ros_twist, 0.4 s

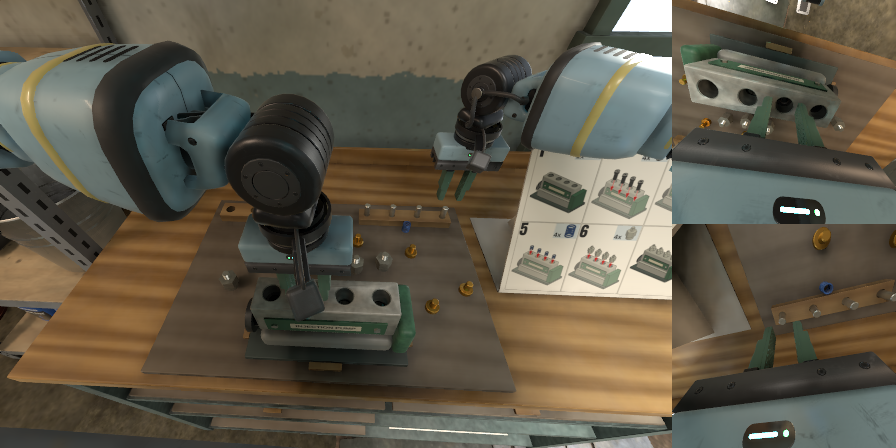R 625 -203 99, 0 0 -100, -1 100 0, 26. L 374 52 141, 0 -1 -100, -1 100 -1, 33. Base. Head 3 48. Camera 195 4 472, 67 4 -74, 6 -100 0

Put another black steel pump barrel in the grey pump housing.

right_twist: {linear: {x: 0.000, y: 0.000, z: 0.000}, angular: {x: 0.00, y: 0.00, z: 0.00}}
right_gripper: {position: 0.026}
left_twist: {linear: {x: 0.043, y: 0.017, z: 0.021}, angular: {x: 0.00, y: 0.00, z: 0.00}}
left_gripper: {position: 0.038}
cmd_vel: {linear: {x: 0.000, y: 0.000}, angular: {z: 0.000}}
head: {pan: 0.00, tilt: 0.00}
